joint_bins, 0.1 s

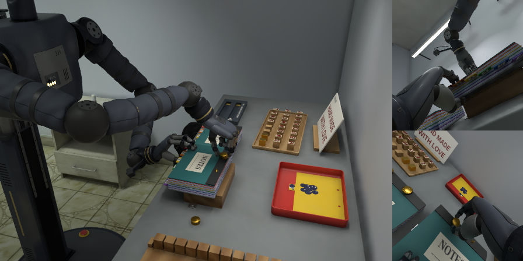R joints 76 5 -88 73 45 -66 62, 618 91 890, 0 1 -100, 97 26 0, 10, tips 14 29 124, 15 64 125, 7 44 65, -10 41 58, -21 40 53. L joints 29 33 -90 93 -87 -90 119, 501 117 848, 98 3 -19, -19 -1 -98, 35, tips 15 -23 124, 23 -73 125, 7 -73 124, -10 -43 56, -22 -42 51. Torso joints 685. Base. Camera 854 -807 1433, -30 84 -45, 94 33 -2

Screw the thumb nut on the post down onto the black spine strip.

126 116 131 117 121 105 157 0 128 129 127 128 127 127 128 129 127 128 128 128 128 128 128 128 128 128 128 128 128 128 52 128 128 128 128 128 128 128 128 128 128 128 128 128 128 128 128 128 128 128
